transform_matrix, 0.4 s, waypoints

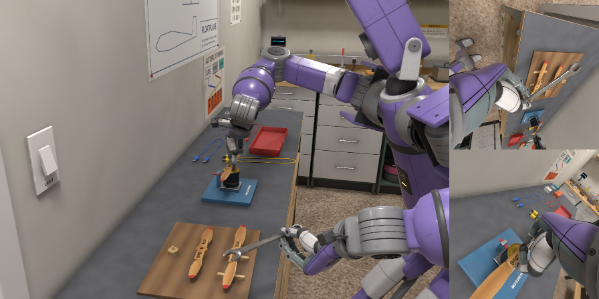R 459 -250 104, 1 1 -100, 2 -100 -1, 8, tips 18 30 107, 18 63 108, 6 43 74, -10 41 66. L 421 244 150, 43 -90 0, 0 0 100, 0, tips 16 -40 124, 24 -54 125, 6 -53 124, -10 -38 58. Base. Camera 623 916 583, -11 -93 -35, -99 12 1
right matrix: 1.000 0.016 0.009 0.459 0.016 -1.000 0.009 -0.250 0.009 -0.008 -1.000 0.104; gripper: 0.008; thumb: 0.018 0.030 0.107; index: 0.018 0.063 0.108; middle: 0.006 0.043 0.074; ring: -0.010 0.041 0.066
left matrix: 0.902 -0.005 0.432 0.421 0.432 0.000 -0.902 0.244 0.004 1.000 0.002 0.150; gripper: 0.000; thumb: 0.016 -0.040 0.124; index: 0.024 -0.054 0.125; middle: 0.006 -0.053 0.124; ring: -0.010 -0.038 0.058
base: 0.000 0.000 0.000

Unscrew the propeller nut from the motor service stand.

right matrix: 0.987 -0.158 -0.002 0.458 -0.158 -0.987 0.003 -0.250 -0.002 -0.003 -1.000 0.104; index: 0.017 0.062 0.108; ring: -0.010 0.041 0.065
left matrix: 0.902 -0.005 0.432 0.420 0.432 0.000 -0.902 0.243 0.005 1.000 0.002 0.150; thumb: 0.018 -0.064 0.113; index: 0.021 -0.042 0.120; middle: 0.005 -0.042 0.118
